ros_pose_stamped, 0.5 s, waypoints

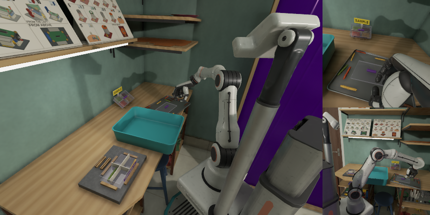R 625 -193 86, -16 34 -93, 98 19 -10, 3, tips 24 49 154, 25 85 156, 9 62 105, -14 57 94, -31 56 84. Base. Camera -177 585 652, 69 -52 -49, -58 -81 4
pose: {position: {x: 0.6254, y: -0.1933, z: 0.0863}, orientation: {x: -0.631, y: -0.752, z: -0.081, w: 0.172}}
gripper: {position: 0.0026}
thumb: {thumb_x: 0.0243, thumb_y: 0.0492, thumb_z: 0.1544}
index: {index_x: 0.0253, index_y: 0.0846, index_z: 0.1565}
middle: {middle_x: 0.0090, middle_y: 0.0616, middle_z: 0.1048}
ring: {ring_x: -0.0137, ring_y: 0.0572, ring_z: 0.0938}
little: {little_x: -0.0305, little_y: 0.0557, little_z: 0.0844}
base: {forward: 0.0000, left: 0.0000, turn_left: 0.000}

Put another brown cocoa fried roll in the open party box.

pose: {position: {x: 0.6626, y: -0.3107, z: 0.0537}, orientation: {x: -0.599, y: -0.774, z: -0.083, w: 0.188}}
gripper: {position: 0.0021}
thumb: {thumb_x: 0.0242, thumb_y: 0.0493, thumb_z: 0.1543}
index: {index_x: 0.0253, index_y: 0.0840, index_z: 0.1562}
middle: {middle_x: 0.0089, middle_y: 0.0620, middle_z: 0.1051}
ring: {ring_x: -0.0137, ring_y: 0.0573, ring_z: 0.0930}
little: {little_x: -0.0301, little_y: 0.0551, little_z: 0.0836}
base: {forward: 0.0000, left: -0.0001, turn_left: 0.000}
